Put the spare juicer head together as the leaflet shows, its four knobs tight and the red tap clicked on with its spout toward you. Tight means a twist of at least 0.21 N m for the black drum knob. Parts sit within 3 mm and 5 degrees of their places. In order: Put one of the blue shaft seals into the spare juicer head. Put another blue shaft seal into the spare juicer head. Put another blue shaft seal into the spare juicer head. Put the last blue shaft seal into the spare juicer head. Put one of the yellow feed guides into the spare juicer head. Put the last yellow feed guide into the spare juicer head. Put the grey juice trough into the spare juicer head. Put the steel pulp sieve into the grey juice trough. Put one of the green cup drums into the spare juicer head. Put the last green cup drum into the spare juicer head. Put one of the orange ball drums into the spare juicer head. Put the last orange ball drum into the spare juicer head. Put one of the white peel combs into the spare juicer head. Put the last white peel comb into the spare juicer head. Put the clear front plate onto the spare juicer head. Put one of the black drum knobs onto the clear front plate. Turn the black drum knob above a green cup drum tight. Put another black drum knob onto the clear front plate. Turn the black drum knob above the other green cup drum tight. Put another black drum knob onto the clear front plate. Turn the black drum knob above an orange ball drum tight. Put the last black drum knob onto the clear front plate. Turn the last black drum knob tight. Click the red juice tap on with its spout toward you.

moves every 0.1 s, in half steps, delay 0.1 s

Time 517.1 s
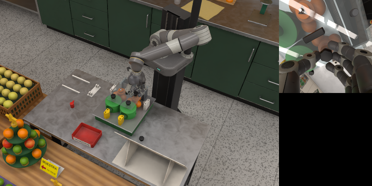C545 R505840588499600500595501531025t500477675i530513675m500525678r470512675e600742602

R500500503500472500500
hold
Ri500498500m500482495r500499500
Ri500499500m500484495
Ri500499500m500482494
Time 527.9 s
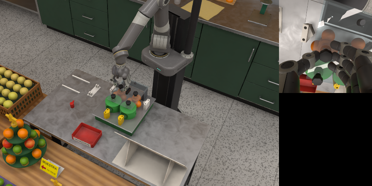C545 R480839602500600500589500455025t500475676i530519677m500524679r470518677e536698640

R500500500500604500500e517504481
R500500500500606500500
R500502500500608500500
R500502500500610500500
R500500500500612500500e526510472
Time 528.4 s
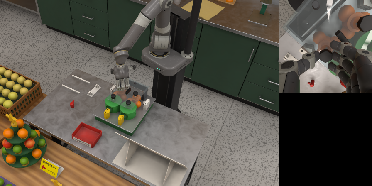C545 R481839602500600500508500400025t500475676i530519677m500524678r470518677e541699635

R500502500500614500500
R500502500500614500500e535516461
R500500500500614500500
R500502500500614500500e542526448
R500502500500614500500
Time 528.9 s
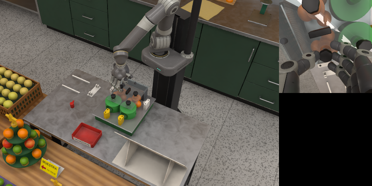C545 R481839602500600500415500448025t500475676i530519677m500524678r470518677e551704624

R500502500500614500500
R499502501500614500500e551548434
R499502501500614500500
R500502500500614500500
R501502501499614499500e545570432
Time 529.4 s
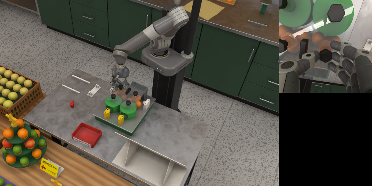C545 R481839602499600500415499553025t500475676i530519677m500523678r470518677e565717606

R501502501499614499500
R500502500500612500500
R500502500500612500500
R501502501500614500500
R501502501499614499500
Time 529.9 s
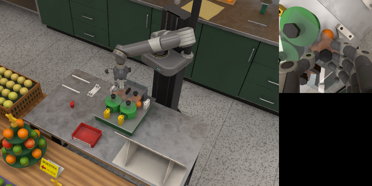C545 R481839602499600500509500600025t500475676i530519677m500523679r470518677e575740590

R500502500499614499500
R500502500499614499500
R501502501500614500500
R501502501500588500500
R500502500499540499500
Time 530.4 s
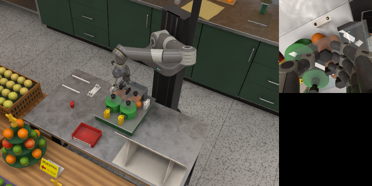C545 R480839602499600500592501539025t500475676i530519677m500523678r470518677e577762580

hold
hold
R500498500t500505499m500494498
R500494500t500502500m500498500
R500492500500492500500t500499500i500501500m500501500r500501500
